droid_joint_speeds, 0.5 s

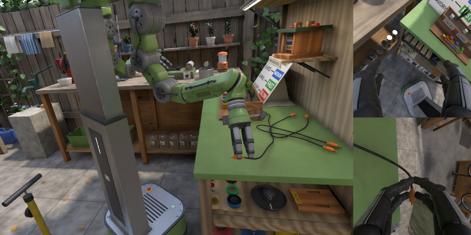R joints 82 -16 42 81 120 102 -154, 28 -659 79, -41 -40 -82, -66 -48 57, 0, tips 19 -1 146, 18 7 148, -18 12 145, -18 -12 145. L joints 21 -3 50 81 94 -143 126, 550 222 228, 37 -47 -80, -39 -86 32, 126, tips 18 74 147, 18 -74 147, -18 -74 147, -18 74 147. Torso joints 801. Base. Camera -488 -891 451, 65 66 -38, 68 -72 -9

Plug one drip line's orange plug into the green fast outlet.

[0.16, 0.33, -0.18, -0.24, -0.17, -0.42, 0.32, 1.00, 0.000, 0.000, 0.000, 0.000, 0.000, 0.000, 0.000, 0.000, 0.000, 0.000, 0.000, 0.000, 0.00, 0.00, 0.00, 0.00, 0.00, 0.00, 0.00, 0.00, 0.000, 0.000, 0.000, 0.000, 0.000, 0.000, 0.000, 0.000, 0.000, 0.000, 0.000, 0.000, 0.000, 0.000, 0.000, 0.000]
